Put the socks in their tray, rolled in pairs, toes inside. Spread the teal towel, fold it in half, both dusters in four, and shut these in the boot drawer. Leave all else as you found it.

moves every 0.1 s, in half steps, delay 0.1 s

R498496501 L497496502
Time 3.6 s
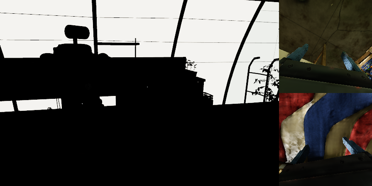C513 R429611525500600500587500550110e306570552 L528615666500600500587500550110e520584790

E490499
L498496501 E465496
R497498502 E431492
E399488
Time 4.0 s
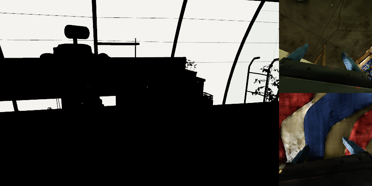C513 R429611525500600500587500550110e306570552 L528615666500600500587500550110e520584790

E380486
E379486
E397488
E429491
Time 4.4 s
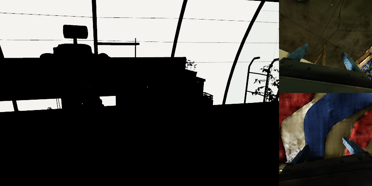C513 R429611525500600500587500550110e306570552 L528615666500600500587500550110e520584790

hold
hold
hold
hold
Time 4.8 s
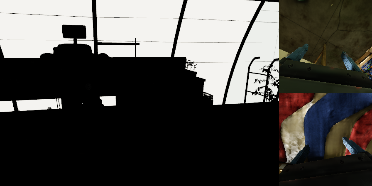C513 R429611525500600500587500550110e306570552 L528615666500600500587500550110e520584790

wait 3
R498492499 L498492501
R498482499e512488501 L498482501e499496489
R498468501e512474501 L498468501e499480489
R498456501e512462501 L497454503e499468489
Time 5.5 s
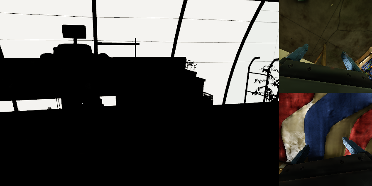C513 R429609524500600500587500550110e306567552 L528613666500600500587500550110e520581790

R496448501e512458501 L497448503e501466488
R498444501e513456499 L498444501e502466486
R498450501e514460502 L498450501e502468486
R498456501e514462502 L498456501e499470487
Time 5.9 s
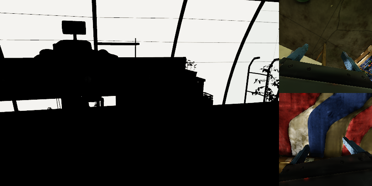C513 R429598525500600500587500550110e306557552 L528602666500600500587500550110e520571789

R498458499e514460502 L499456502e499468487
R498456501e514460502 L498456501e499468487
R498452501e514458502 L498450501e501466488
R498452501e514460502 L498452501e501468488
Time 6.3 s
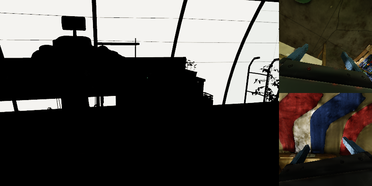C513 R429589525500600500587500550110e306548552 L528593666500600500587500550110e520562790

R498456501e514462502 L498456501e499470487
R498454501e514460502 L498454501e499468487
R498454501e514458502 L497454503e499468487
R496454501e514460502 L497454503e499470487
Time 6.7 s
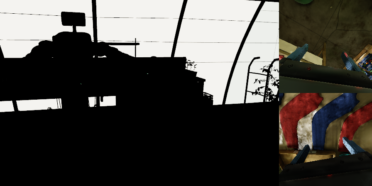C513 R429580525500600500587500550110e306539552 L528584666500600500587500550110e520553790

R496462501e514462502 L498460501e499472487
R498472499e513470504 L498470501e499476487
Re516484502
R498496501
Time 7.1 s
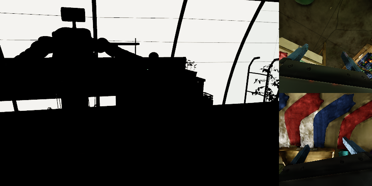C513 R429574524500600500587500550110e306532552 L528577666500600500587500550110e520546790

hold
hold
hold
hold
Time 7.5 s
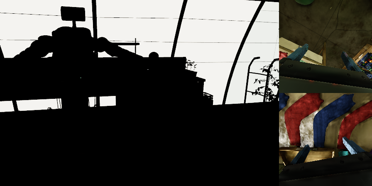C513 R429574524500600500587500550110e306532552 L528577666500600500587500550110e520546790

B502502498
B507506494
B512511489
B517516484
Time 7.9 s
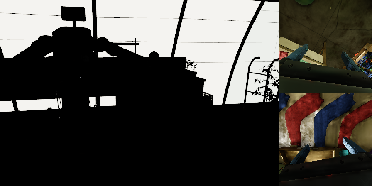C513 R428573522500600500588500548110e306532552 L530577662500600500588500548110e524546786

B521520480
B526524476
B529527473
B532529470
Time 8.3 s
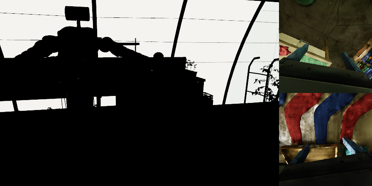C513 R428574512500600500591500542110e308532550 L539577644500600500591500542110e541546769

B533530469
B534531468
B534530469
B534530469
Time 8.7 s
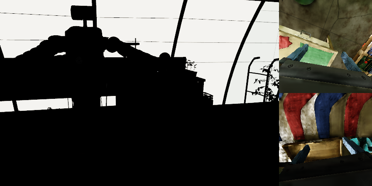C513 R426574500500600500594500535110e309532549 L547577623500600500594500534110e557546750

B532529470
B530527472
B527524475
B522521479
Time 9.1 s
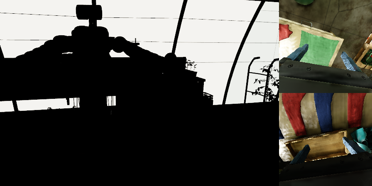C513 R423574487500600500597500526110e311532546 L555577598500600500597500526110e579546720

B518517483
R496494504 B512511489
B507507493
hold
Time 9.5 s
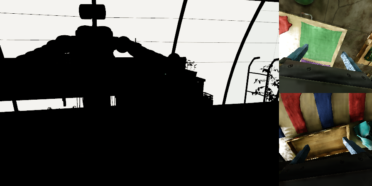C513 R421574482500600500597500522110e311532545 L557577588500600500598500522110e586546709

hold
hold
hold
hold
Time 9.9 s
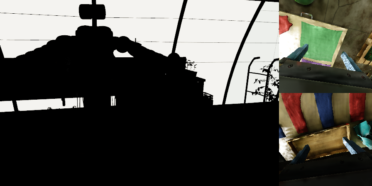C513 R421573482500600500598500522110e311532545 L557577588500600500598500522110e586546709

E505503
E523514
L496494504 E546528
E559535
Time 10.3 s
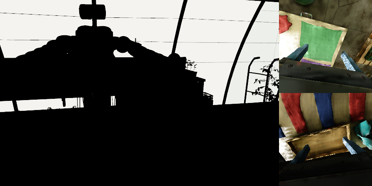C513 R421574482500600500598500522110e311532545 L557577588500600500598500522110e586546709

E550530
hold
hold
hold
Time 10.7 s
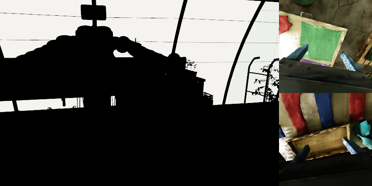C513 R421574482500600500598500522110e312532545 L557577588500600500598500522110e586546709

hold
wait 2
R493496503500498500497 L491496502500500500497e498508483
R481498504500490500500 L454498496500496500500e505494470
R468498505500482500500 L412498488500494500493e507488450
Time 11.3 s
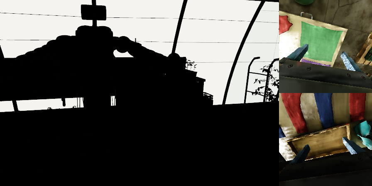C513 R421573482500600500597500524110e310532545 L556577588500600500598500522110e587545707

R460500505500478500496 L390496486500492500500e502500435
R462500506500476498493 L390496486500492500497e495518431
R464500506500476498500 L392500486498492500500e492522428
R466500507500478500496 L396500487498492500496e484532425
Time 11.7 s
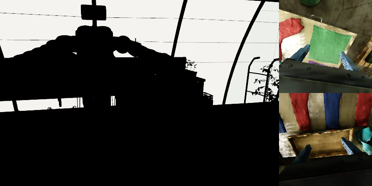C513 R414574483500600500593500537100e305532546 L537577585500600501596500527100e587544699

R468502507500478500500 L400502488500492500500e483530422
R468502507500476500497 L401502486500492502497e480528417
R466504505500476500500 L403502486500492502500e480520417
R466506505500476500496 L403504486500492500496e480516416
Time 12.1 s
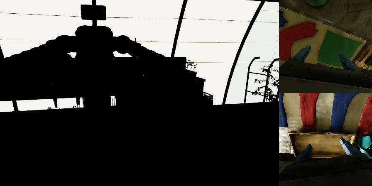C513 R407575484500600500584500554093e297531549 L513579581500600500594500534093e584549680

R468506505500476500500 L405504487500492500500e481506414
R470506506500476500497 L407504487500492502497e473516418
R470508504500478500500 L410506488500492502500e471516420
R470508504500478500497 L412508490500492500497e469516419
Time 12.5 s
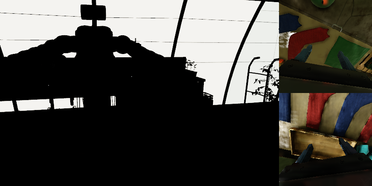C513 R400577484500600500573500568086e292531551 L494580578500600500592500539086e580550664

R474510506500476500500 L414506489500492500500e471504418
R474510504500476500496 L415508487500492500496e467506419
R474512504500476500500 L419508488500492500500e467498419
R474512504500476500497 L418510490500492502497e464504424
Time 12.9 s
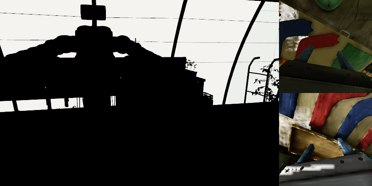C513 R395580485500600500560500580079e287531553 L476583575501600500590499545079e573551647

R476514505500478500500 L423510489500492502500e456520433
R477514503500478500496 L423512489500490500496e452520432
R479514503500476500500 L425512489500492500500e451518434
R481514504500476500497 L426512490500492500497e455508435
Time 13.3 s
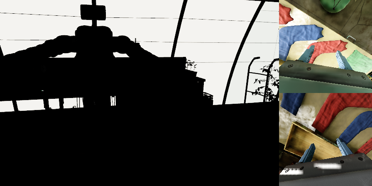C513 R390583485499600500547500588072e284531554 L461585573500600500587499550072e567553637

R481516504500476500500 L428514490500492502500e454512442
R481516502498478500496 L433514489498492502496e452516448
R483516502498478500500 L434516491500492500500e459502446
R485518503500476500497 L434516491500492500497e456492441
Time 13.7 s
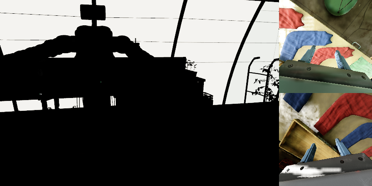C513 R386587485500600500531500595065e281531556 L446588570500600500584500555065e557555625

R485518501500476500500 L437514488500492500500e452502448
R487520501500478500496 L439518490500492500496e448522459
R487520501500478500500 L441518491500492502500e446526465
R489522502500476500497 L443520491498492502497
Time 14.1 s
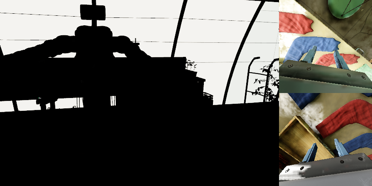C513 R383592485500600500513500599058e278532558 L431593567501600501580499560058e544557612

R489522502500476500500 L444520492498492500500
R489524502500478500496 L444522492500492500496
R490530500500480500500 L447530490500490500500
R492540500500482500495 L449540490500490500495
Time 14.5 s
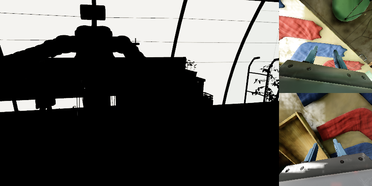C513 R380597485500600500497500600051e277533559 L420597565501600500576499564051e536562607

R494550501500484500500 L455552492498492502500
R496562501498484500496 L455564492500492502496e458534495
R496568501498486500500 L459570493500490500500e458534497
R496566501500486500500 L462566494498490500500e459534499
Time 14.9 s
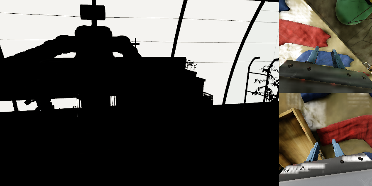C513 R378609485500600500485500599042e277537560 L409609563500600500572500569042e527569605

R498542502 L476542497e475524501
R500512502
L502498502
hold
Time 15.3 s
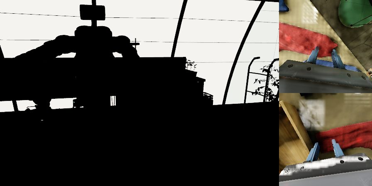C513 R378619484500600500479500598042e278541561 L404619561501600500569500573042e521573605

hold
hold
R502496502 L502494502
R502494502
